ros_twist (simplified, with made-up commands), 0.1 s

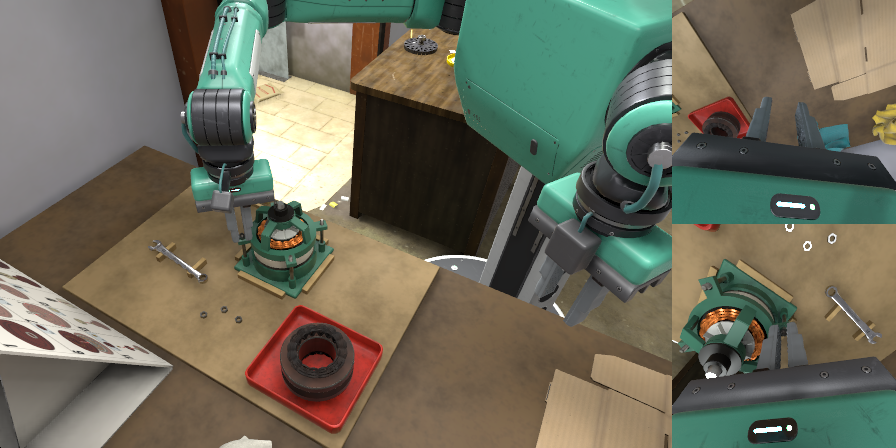R 633 -31 916, 0 0 -100, 97 -22 0, 9. L 406 352 1061, -1 0 -100, 0 100 0, 30. Base. Camera 754 502 1446, -35 -63 -69, -89 46 2

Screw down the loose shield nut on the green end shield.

right_twist: {linear: {x: 0.001, y: 0.005, z: 0.000}, angular: {x: 0.00, y: 0.02, z: 0.11}}
right_gripper: {position: 0.006}
left_twist: {linear: {x: 0.000, y: 0.000, z: 0.000}, angular: {x: 0.00, y: 0.00, z: 0.00}}
left_gripper: {position: 0.030}
cmd_vel: {linear: {x: 0.000, y: 0.000}, angular: {z: 0.00}}
